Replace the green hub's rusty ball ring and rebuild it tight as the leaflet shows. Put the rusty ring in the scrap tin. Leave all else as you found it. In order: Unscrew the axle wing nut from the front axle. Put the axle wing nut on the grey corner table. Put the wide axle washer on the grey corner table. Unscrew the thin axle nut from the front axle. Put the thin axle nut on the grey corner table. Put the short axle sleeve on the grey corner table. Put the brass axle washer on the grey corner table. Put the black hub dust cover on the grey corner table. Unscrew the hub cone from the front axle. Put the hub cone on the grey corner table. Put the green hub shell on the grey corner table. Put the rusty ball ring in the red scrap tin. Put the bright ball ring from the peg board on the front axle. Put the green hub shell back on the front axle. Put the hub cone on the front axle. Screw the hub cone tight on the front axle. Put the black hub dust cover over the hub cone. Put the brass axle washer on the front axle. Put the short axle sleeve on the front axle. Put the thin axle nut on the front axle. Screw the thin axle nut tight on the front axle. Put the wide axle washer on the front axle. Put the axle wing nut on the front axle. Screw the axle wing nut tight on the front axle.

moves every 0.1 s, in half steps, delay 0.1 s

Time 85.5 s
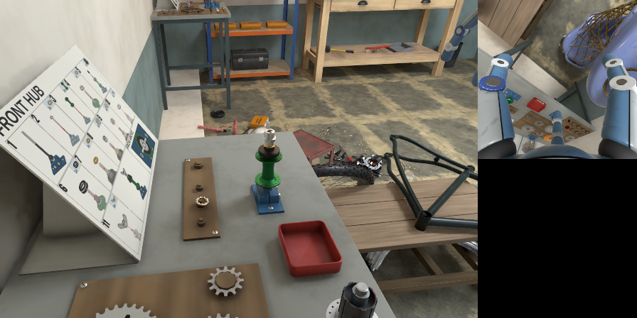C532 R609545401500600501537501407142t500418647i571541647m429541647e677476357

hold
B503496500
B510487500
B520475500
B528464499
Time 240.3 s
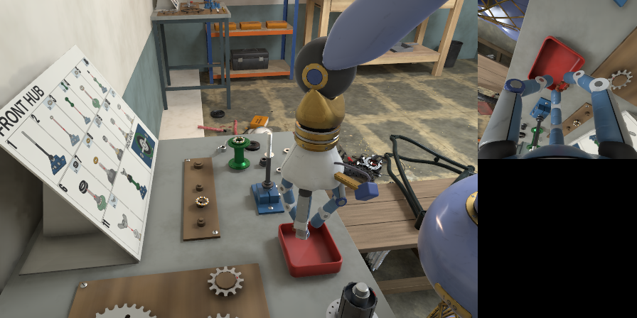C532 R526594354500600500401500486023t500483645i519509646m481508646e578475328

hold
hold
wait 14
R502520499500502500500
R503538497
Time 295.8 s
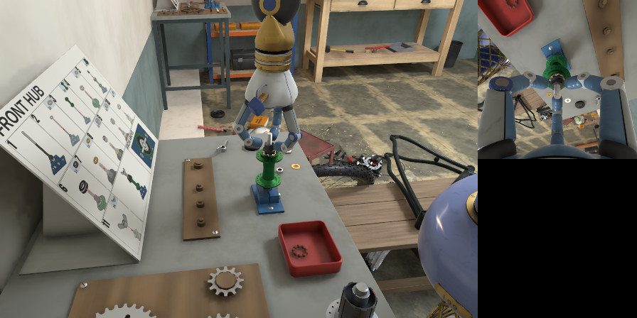C532 R513580392500600500428500569028t500477632i519510632m481511633e578473369

R500500500500376500500
R499500498500376500500
R500500500499376498500
R500500500499376498500
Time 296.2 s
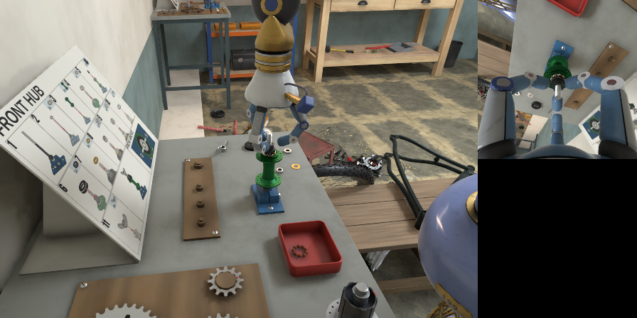C532 R513580392500600500401500487028t500478632i519511632m481511633e580473373

R500500500500376500500
R500500500500376500500e510504524
R502500499500374500500
R500500500500376500500
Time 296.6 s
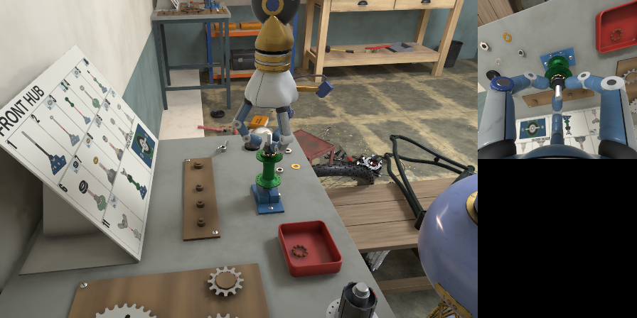C532 R513580392500600500448500414028t500478632i519511632m481511633e581474377

R500500500500376500500
R500500500499376498500
R500500500500376500500e509510533
R500500500500376500500t500503500i498499500m502499500
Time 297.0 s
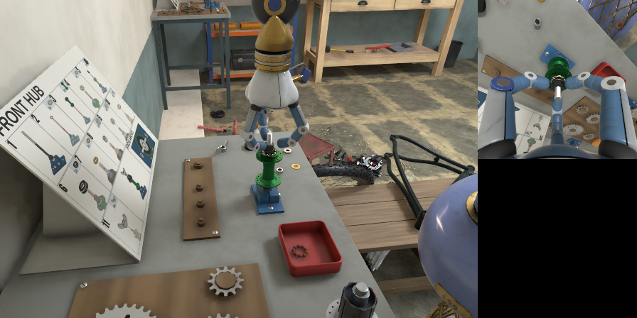C532 R513580392500600500534500406028t500478632i519511632m481511633e582475382

R502500499500376500500t500505500i496498500m504498500
R499502498500384500500m504498500
R500500500500424500500t500504500i496498500m504498500
R500500500t500504500i496498500m504498500
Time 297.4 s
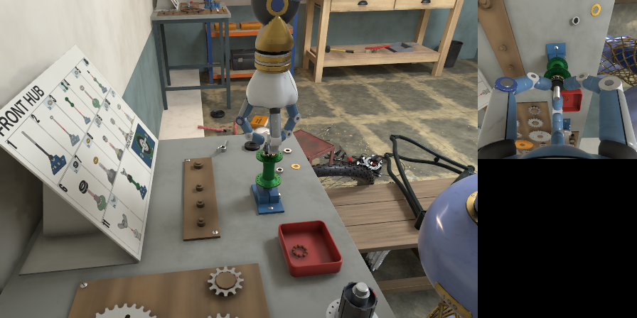C532 R513580392500600500594500465021t500482632i516509632m484509633e584478389

R500500500500496500500i496498500m504498500
Rt500504500i496498500m504497500
R500500500500508500500t500499500i496498500m499500500
R500500500500550500500i498499500m499500499
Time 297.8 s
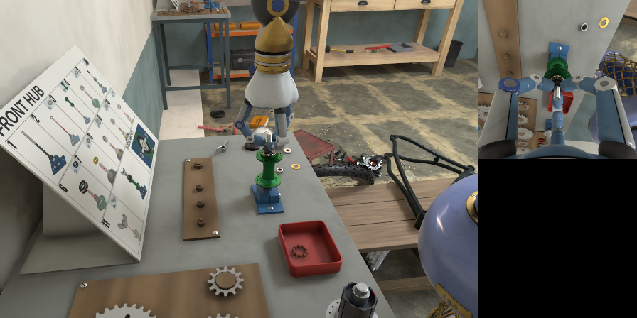C532 R513580392500600500598500478013t500486633i512507632m487508633e585478390

R500500500500596500500t500502498i497498498m504497497
R500500500500620500500t500504498i496498497m506496497
R500500500500626500500m506496497
R499500503500626500500i496498497
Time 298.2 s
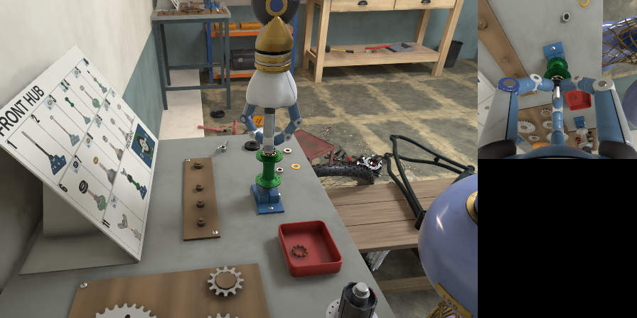C532 R513580392500600500571500429012t500486632i511506633m487508633e583476385

R499500503500624500500
R499500503502624499500e494496479
R499500503502624499500i495497496m506496496
R499500503500624500500
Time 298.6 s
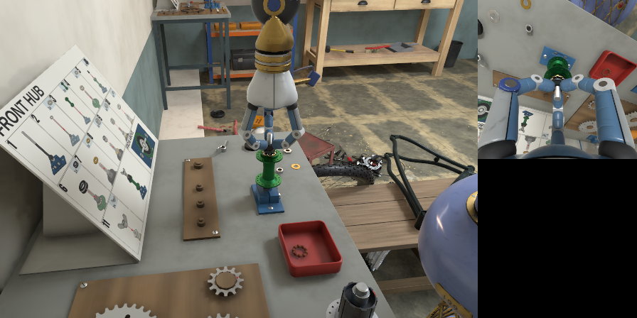C532 R513580391500600500488500401012t500487632i512507633m488508633e582475379

R499500503501624502500
R499500503501624502500
R501500502500626500500i493496495m506496496
R501500502500626500500t500503499i492496495m506495496
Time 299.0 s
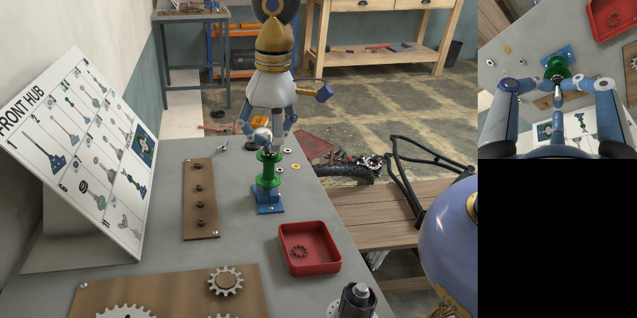C532 R513580391500600500416500446012t500487632i512507633m489508633e580474374

R501500502500624500500i491496494m507495495
R502500504500624500500t500504498i490495493
R500500504500624500500i491495493m508496494e496498491
R502500504500626500500
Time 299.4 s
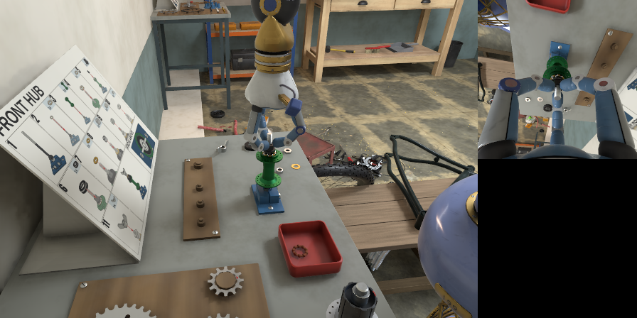C532 R513580391500600500405500532011t500487632i512507633m489507633e579473370

R502500504501624502500i490495493
R502500504501624502500t500505497i490495492m509496494
R502500504500624500500
R502500504500624500500
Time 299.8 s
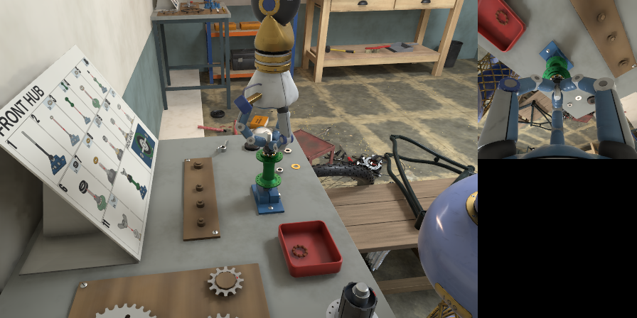C532 R513580391500600500467500594011t500486632i512506633m489507632e577473367

R501500502500626500500
R501500502501624502500
R501500502500614500500t500504498i492496495m507498496
R500500504500572500500t500501499i497499498m503499498
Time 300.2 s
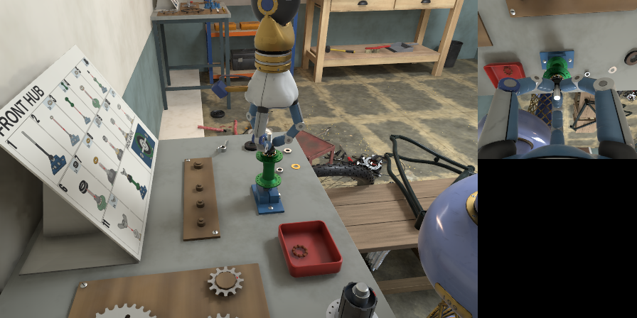C532 R513580391500600500553501585011t500486632i512506632m489506632e576473364

R500500504502518499500t500499500i501500500m499500500
R499500503502452499500t500498500i502501500m499501500e505500513
R501500502500402500500t500498500i503502501m499502500
R501500502500378500500t500497500i503502500m498502500
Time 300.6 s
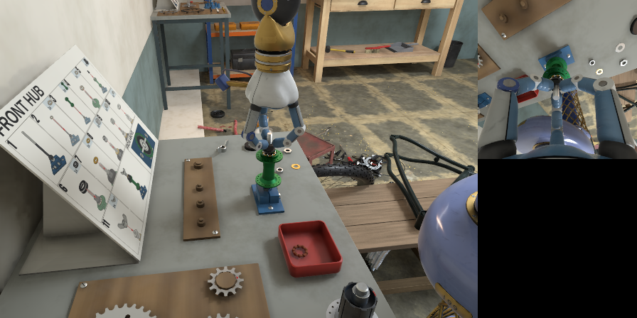C532 R513580392500600500568500574013t500485632i512506632m487506633e576473363

R500502500500374500500t500495500i506503500m494504500
R500502500499374498500t500494500i505503500
R500500500499376498500t500496500i504503500
R500500500500376500500t500499500
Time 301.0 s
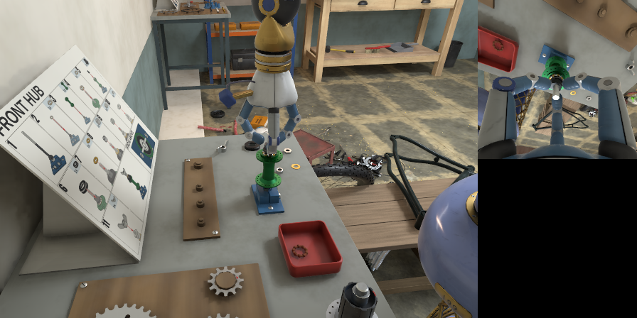C532 R513580392500600500486500599024t500479633i517509632m483510633e577473367

R500500500500378500500
R500500500500378500500
R500500500500376500500
R500500500500376500500e509502522
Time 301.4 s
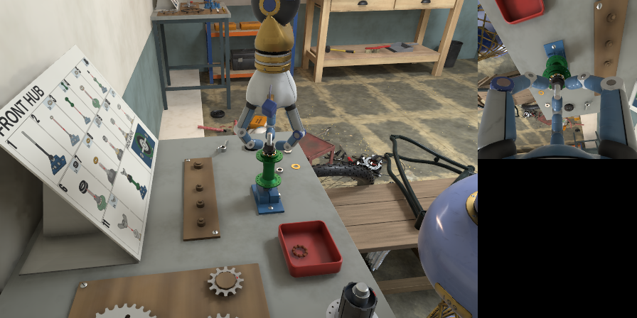C532 R513580392500600500414500551028t500478633i519511632m481511633e578473370

R500500500499374498500
R500500500499378498500
R499500498500376500500
R502500499500374500500
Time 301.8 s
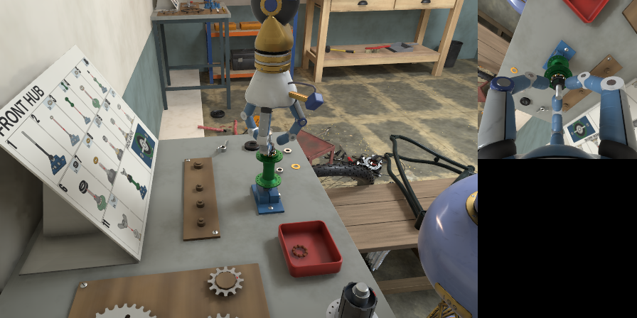C532 R513580392500600500406500466028t500478633i519511632m481511633e580474374

R502500499500376500500
R500500500500378500500e509506527
R500500500500376500500
R500500500500376500500
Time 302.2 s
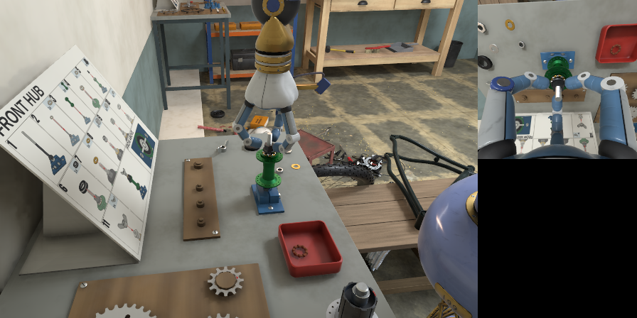C532 R513580392500600500468500405028t500478633i519511632m481511633e581475378

R499500498500376500500
R500500500500376500500
R501500502500376500500t500504500i498499500m503499500
R500500500500378500500t500506500i496498500m505498500e511514537
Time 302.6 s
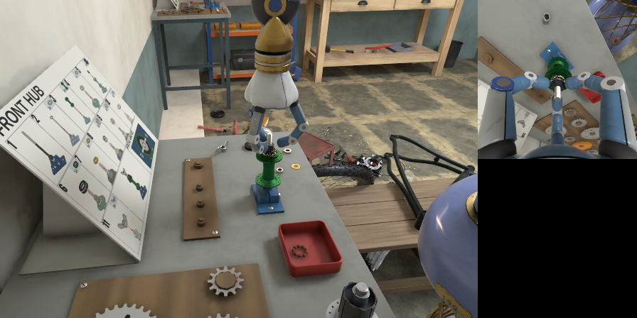C532 R513580392500600500554500416028t500478633i519511632m481511633e583476383

R500500500500384500500
R500500500500426500500t500504500i496498500m505497500
R500500500500472500500t500503500i496497500m504497500
Rt500504500i496497500m505497500
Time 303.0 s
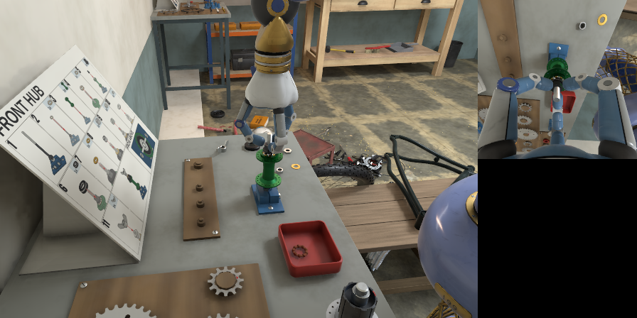C532 R513580392500600500597500476018t500484633i515509632m486509633e585478390

R500500500500500500500t500504500i496497500m500500499
R500500500500508500500t500499500i496498500
R500502500500550500500t500501499i498499499m503498498
R502502499500596500500t500503497i496498496m507495496
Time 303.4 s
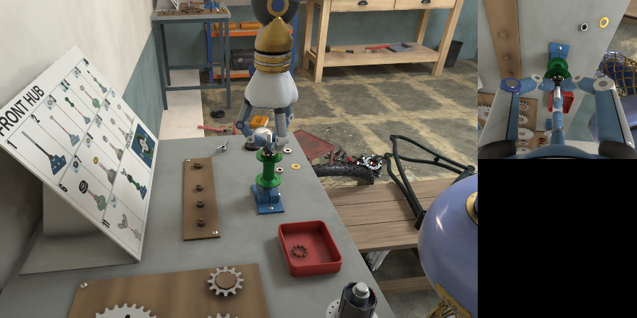C532 R513580392500600500597500476013t500486633i512506633m486508633e585478390

R500500500500620500500
R500500500500626500500i496499497m506496497
R501500502500624500500
R499500503500624500500
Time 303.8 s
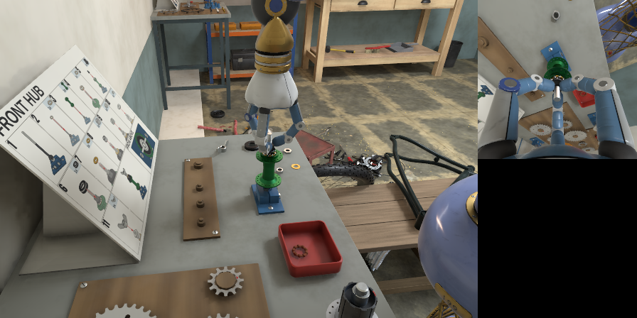C532 R513580392500600500553500415011t500486632i511506632m488508633e583476383

R499500503502624499500t500503499
R499500503502626499500
R501500502500624500500m505495497e493496483
R499500503501624502500i495497497
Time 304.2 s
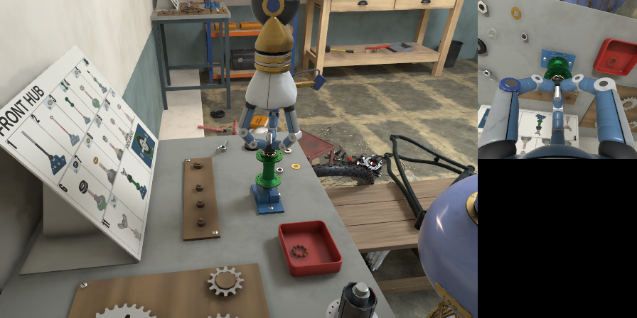C532 R513580391500600500467500406011t500487632i512507632m488508633e581475377

R499500503500626500500
R501500502500626500500
R501500502500626500500
R501502502500624500500
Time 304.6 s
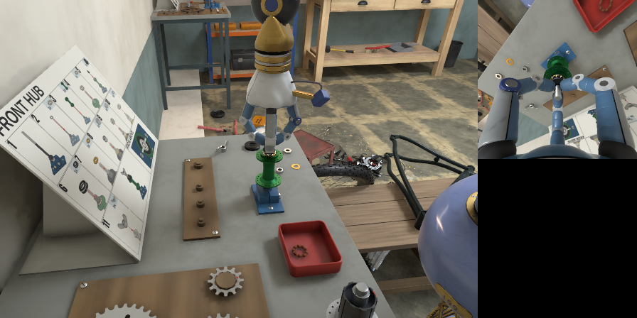C532 R513580391500600500406500467011t500487632i513507633m489507633e580474373

R499502503500624500500
R499502503501624502500
R501500502501624502500i493498495
R502500504500624500500e496500491
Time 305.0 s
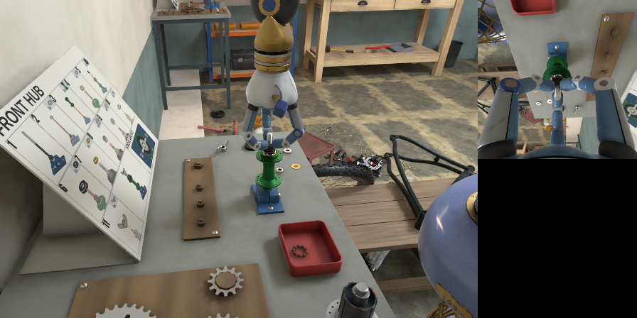C532 R513580391500600500415500553011t500486632i513506633m489507633e578473369

R501502502500624500500t500504498i492497495m505496497
R502502504500626500500t500505497i491497494m506496496
R501502502501624502500
R499502503500624500500t500506496i490496493m508496495
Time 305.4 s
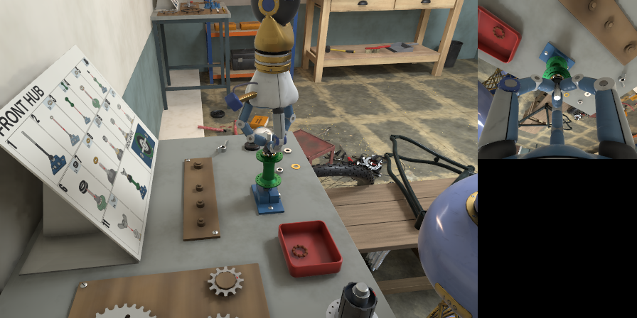C532 R513580391500600500489500599011t500486632i512506632m489506633e577473366

R499500503500626500500
R500500504500618500500t500505497i492497495m506497496
R500500504503572501500t500502499i497499498m502499498
R500500504503516501500t500499500i501500500m500501500
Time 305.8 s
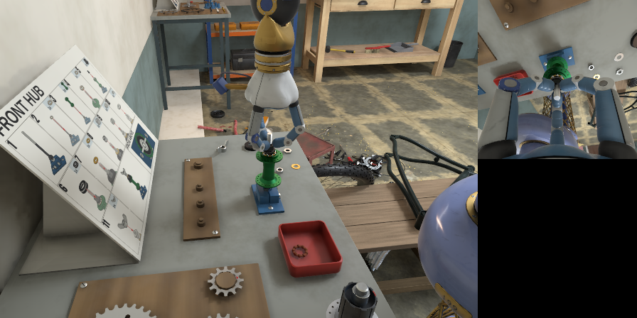C532 R513580391500600499570500572011t500486632i512506632m489506633e575473363

R499500503500450500500i502501500m499501500
R501502502499402498500t500498500i503502500m499502500
R501502502499378498500t500497500i503502500m498502500e507500523
R500500500500376500500t500494500i505503500m494504500
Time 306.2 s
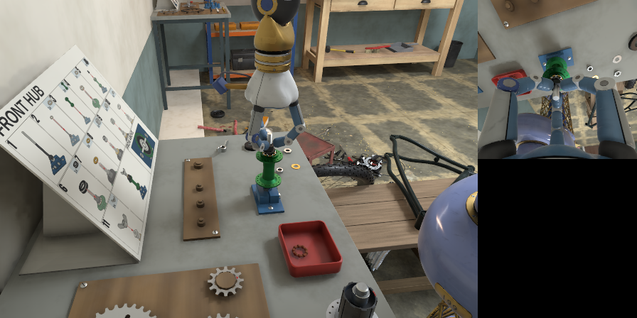C532 R513580392500600500551500586014t500484633i513507632m487506633e576473363

R500500500500374500500t500493500i505503501m494504500
R500500500500376500500
R500500500500374500500t500499500i502502500
R500500500500376500500
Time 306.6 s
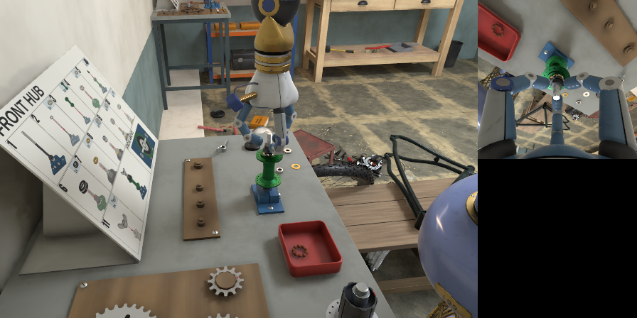C532 R513580392500600500464500593027t500477633i518510633m482511633e577473367

R500500500499378498500
R500500500499376498500
R500500500500374500500e507502523
R500500500500376500500
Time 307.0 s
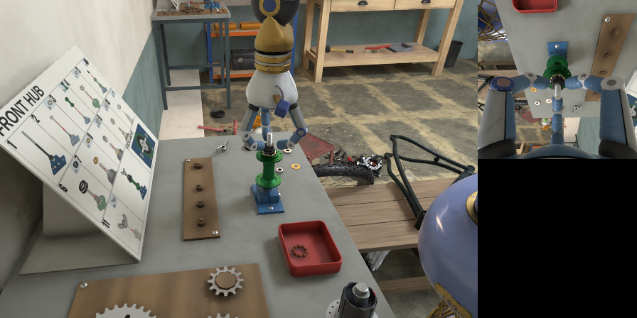C532 R513580392500600500405500531028t500478633i519511632m481511633e578473370

R500500500500378500500
R499500498499376498500
R501500497499376498500
R500500500500378500500
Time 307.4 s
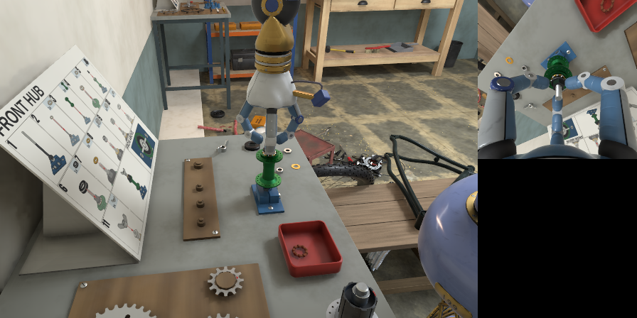C532 R513580392500600500416500445028t500478633i519511632m481511633e580474375

R500500500500376500500e511506526
R500500500500374500500
R500500500500374500500
R500500500500376500500
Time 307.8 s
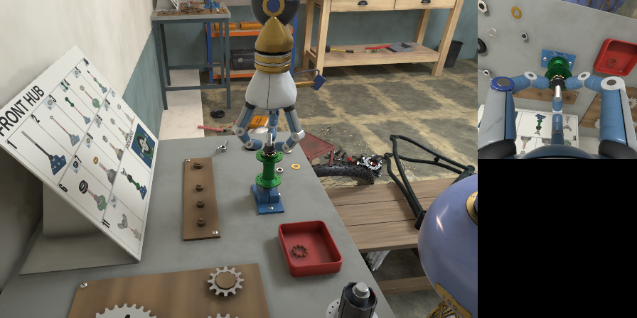C532 R513580392500600500490500401028t500478633i519511632m481511633e582475379

R500500500500376500500
R500502500500376500500t500504500i498499500m503498500
R502502499500376500500t500506500i496498500m505497500e511514537
R502500499500384500500
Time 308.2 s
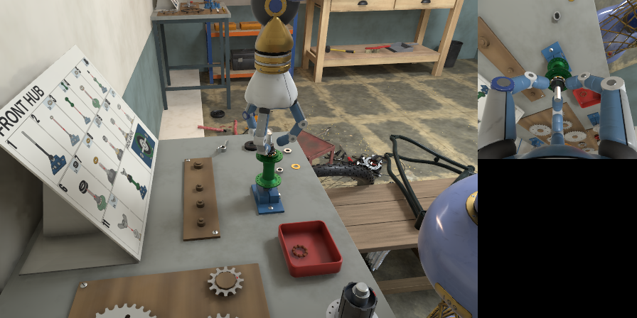C532 R513580392500600500571500430027t500479633i519511632m481511633e583477385

R500500500500424500500t500504500i496497500m505497500
Rt500504500i496497500m505497500
Rt500504500i496497500m505497500
Rt500499500i496498500m500500499
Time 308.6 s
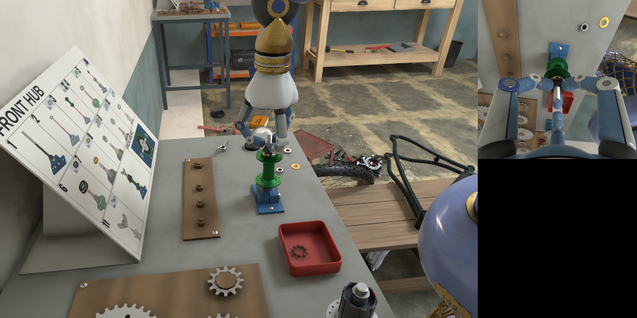C532 R513580392500600500598500478015t500485633i514508633m487508633e585479390

R501500502500508500500i496498500
R501500502500550500500t500502498i498499498m504497497
R500500500500596500500t500506497i495498496m508495496
R499500498500620500500i494497495m510494494
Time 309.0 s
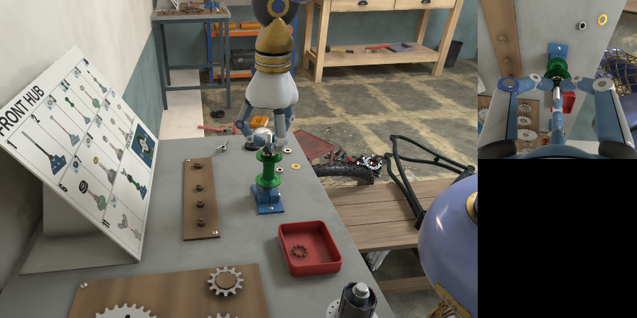C532 R513580392500600500594500465013t500484633i511506633m486508633e584478388

R498500501500626500500t500506497i493496495m510494494
R501500502500626500500t500506497i492495494m511494493
R499500503500624500500m512493492
R499500503500626500500
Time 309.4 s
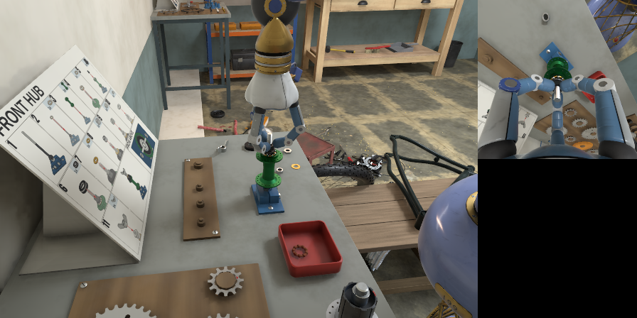C532 R513580392500600500533500406011t500487632i511507632m487508633e582476381

R499500503500624500500
R499500503500624500500i491493493
R499500503500622500500e494496485
R499500503500624500500
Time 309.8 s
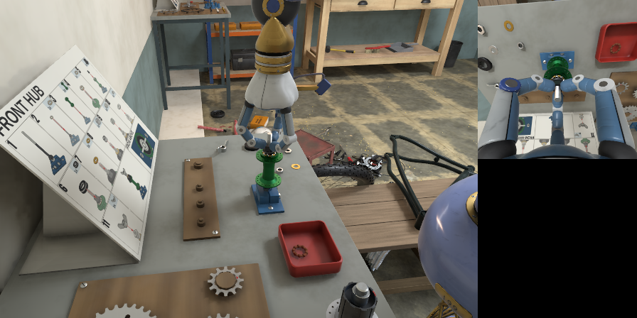C532 R513580391500600500446500416011t500487632i511507633m488508633e581474376

R499500503500624500500
R500500504500626500500i492494494m511494492
R500500504500624500500i491494493
R502500504500624500500
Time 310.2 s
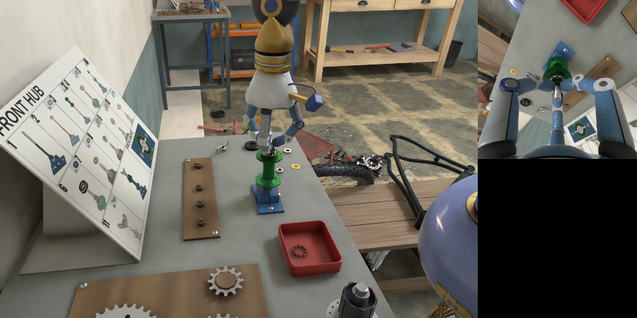C532 R513580391500600500401500489011t500487632i512507633m489507633e579474372

R502500504500624500500
R502500504500624500500
R500500504500624500500e495500489
R502500504501624502500
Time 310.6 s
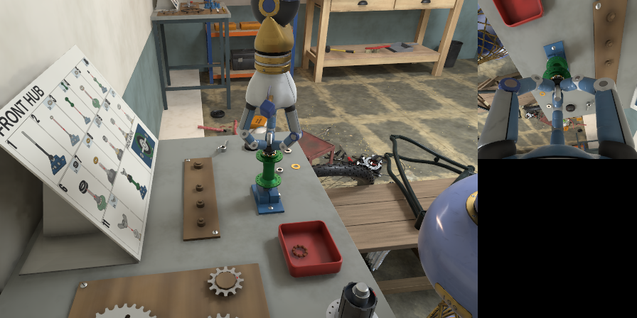C532 R513580391500600500429500571011t500486632i512507633m489507633e577473368

R502500504502624499500
R501500502500626500500
R501500502500624500500
R502500504501624502500m511496492
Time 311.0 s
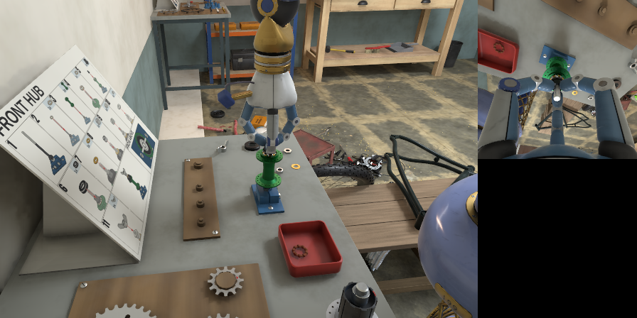C532 R513580391500600500512500599011t500486633i512506633m489506633e576473365

R501500502500616500500t500505497i493496495m509497494
R501500502500572500500t500502499i498499498m503499498
R499500503502516499500t500499500i501500500m499500500
R500500504502450499500t500498500i502501500m499501500
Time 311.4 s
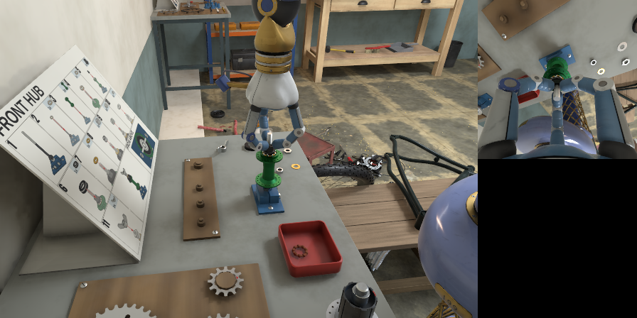C532 R513580391500600499576501565011t500486633i512506633m489506633e575473362

R501500502500402500500t500497500m498501500e507500521
R501502502499380498500t500497500i503502500m498502500
R500500500500376500500t500495500i505503500m494504500
R499502498500376500500t500494500i506504500m494504499
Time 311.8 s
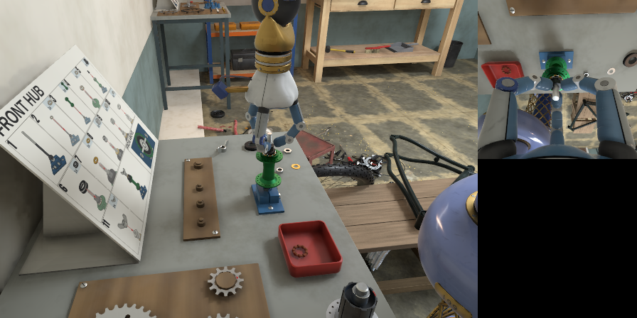C532 R513580392500600500530500595016t500482633i513507633m486507633e576473365

R502500499500376500500
R501500502499376498500t500498500
R500500500499376498500t500501500
R500500500500376500500t500501500
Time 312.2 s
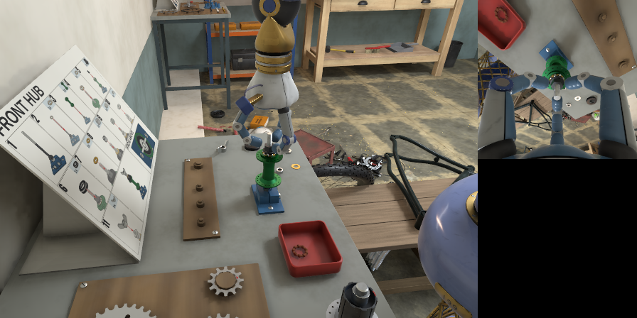C532 R513580392500600500445500584029t500477633i519511633m481511632e577473368

R500500500500374500500e511502521
R500500500500374500500
R500500500500376500500
R499500498500376500500
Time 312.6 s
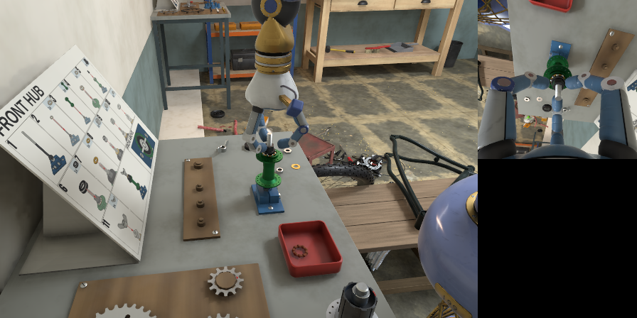C532 R513580392500600500400500509028t500478633i519511633m481511632e579474372

R499500498499378498500
R500500500499376498500
R500500500500376500500
R500500500500376500500e511504526
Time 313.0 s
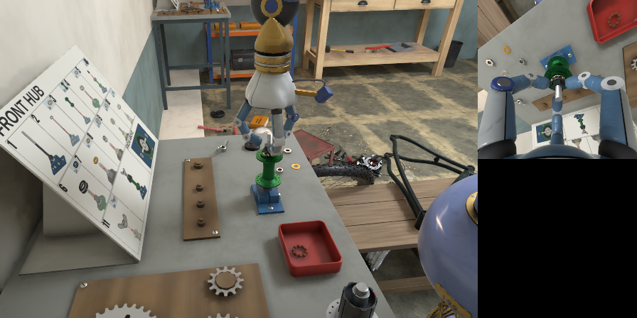C532 R513580392500600500430500428029t500478633i519511633m481511632e580474375

R500500500500376500500
R500500500500376500500
R501500497500376500500
R500500500500376500500
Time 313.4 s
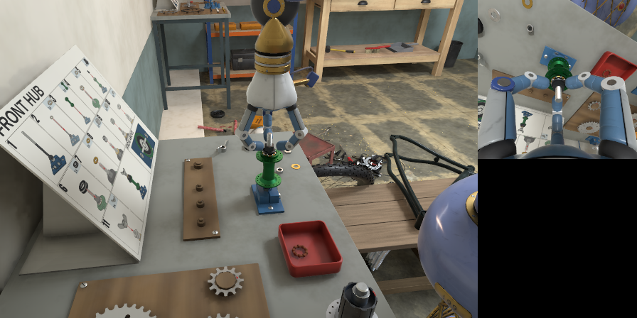C532 R513580392500600500512500401029t500478633i519511633m481511632e582475381

R500500500500378500500t500503500i497499500m502499500
R500500500500376500500t500505500i496498500m504498500e511514537
R502500499500386500500i496497500m504498500
R501500502500426500500t500504500i496497500m504498500
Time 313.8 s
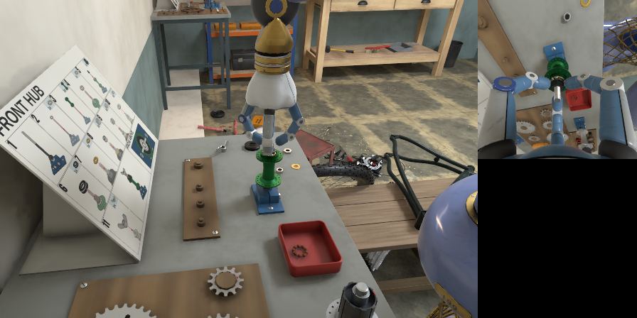C532 R513580392500600500585500447024t500480633i517510633m482510632e584477386

R500500500500470500500t500504500i496497500m504498500
Ri495498500m504498500
Rt500504500i495498500m504498500
R500500500500510500500t500499500i495498500m500499500
